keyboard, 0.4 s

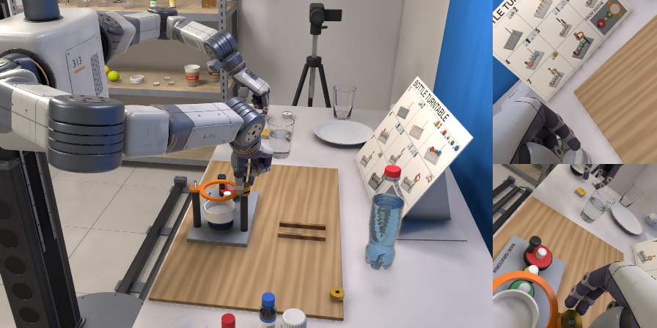R -6 544 942, -5 100 0, 28 1 96, 35, tips 15 22 124, 24 71 126, 6 72 125, -10 40 66, -22 39 59. L 24 536 1322, 0 100 0, -96 0 28, 14, tips 15 -26 124, 15 -68 126, 6 -43 74, -9 -40 66, -21 -39 59. Camera 689, 0 46 89, 100 0 0

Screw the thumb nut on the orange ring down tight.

R> f1 q45
